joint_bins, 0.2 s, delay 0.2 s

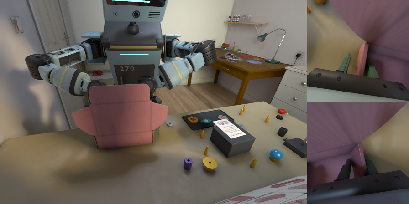R joints 117 37 -100 108 -131 68 -102, 593 -143 33, 54 5 -84, 6 -100 -2, 40. L joints 131 19 -118 104 -124 66 -77, 579 74 31, 54 4 -84, 8 -100 1, 40. Torso joints 332. Base. Camera 1083 19 476, -86 10 -49, 10 99 2

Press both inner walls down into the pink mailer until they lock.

128 128 128 128 128 128 128 92 128 128 128 128 128 128 128 94 128 128 128 128
